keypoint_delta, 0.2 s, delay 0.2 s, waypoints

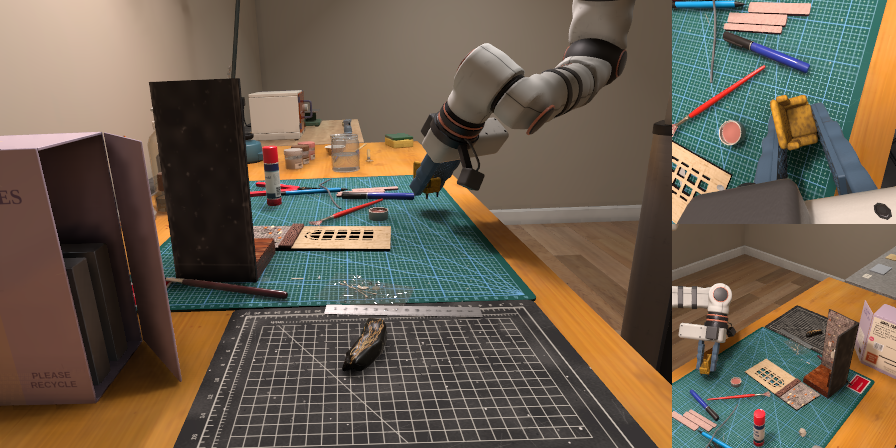R 129 180 740, -30 79 53, 87 0 50, 29. Camera 228, -1 31 95, 100 4 0

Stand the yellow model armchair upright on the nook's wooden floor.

R501487498505500503497500499
